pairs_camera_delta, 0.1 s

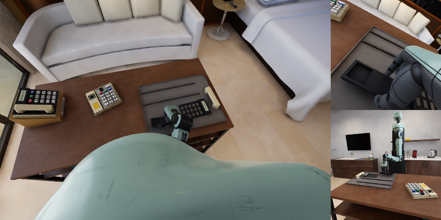R 7 61 880, -17 48 86, -13 -88 46, 34, tips 19 19 148, 19 91 150, 8 54 76, -14 51 68. Base. Head -20 60. Camera 1646, 0 -49 -87

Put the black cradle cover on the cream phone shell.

position x=-4 y=-23 z=-34 rotation rx=-0.5 ry=+0.1 rz=+1.1 grip=-15 thumb thumb_x=+1 thumb_y=+15 thumb_z=-2 index index_x=+1 index_y=-12 index_z=-2 middle middle_x=+0 middle_y=-1 middle_z=+0 ring ring_x=+0 ring_y=+0 ring_z=+0
